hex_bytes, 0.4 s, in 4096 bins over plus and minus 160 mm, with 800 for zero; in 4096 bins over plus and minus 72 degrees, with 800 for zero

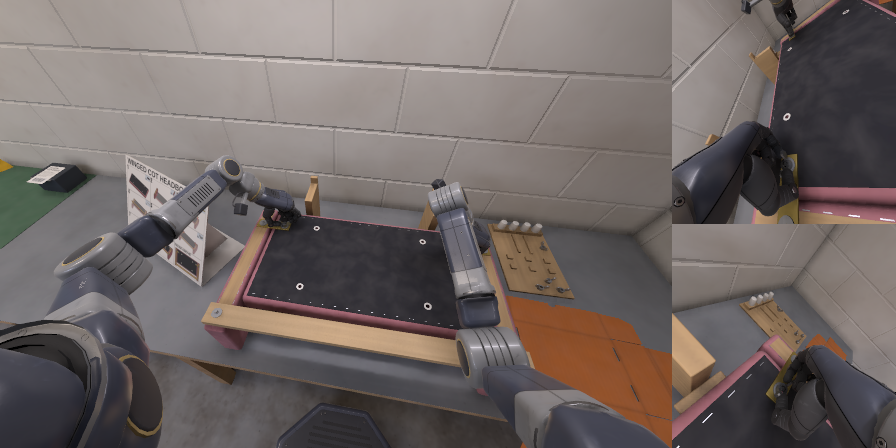R 354 581 425, -1 100 0, 100 1 8, 8, tips 17 30 107, 18 63 108, 7 44 75, -10 40 66, -21 39 60. L -159 580 516, 0 100 0, -97 0 -25, 9, tips 19 -30 106, 18 -63 108, 6 -44 74, -10 -40 66, -21 -39 60. Base. Camera 738, 0 75 67, 100 0 0

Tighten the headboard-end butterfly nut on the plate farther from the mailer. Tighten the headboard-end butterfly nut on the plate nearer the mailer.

8087E28057FA807CA3F3880280E7FE8077FE7F38008008008008008008008008007FE804801800800800FFF8008008008008177FE800800800800800800800800800800800800
